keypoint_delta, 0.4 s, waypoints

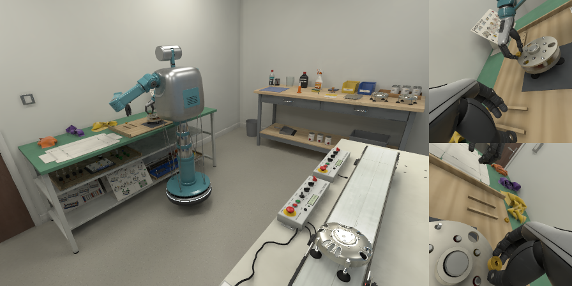R -702 637 2273, 1 100 0, -98 0 -19, 19, tips 13 30 124, 23 66 125, 7 62 125. L -832 573 2028, 0 100 0, 7 0 -100, 34, tips 15 -22 124, 24 -71 125, 7 -71 125. Base. Camera 739, -2 41 91, 100 4 0

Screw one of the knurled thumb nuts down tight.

R500500498480500482516500517t504507499i500500500m499494498 L500500500501500495500500504t500500500i500500500m500500500 B500500500
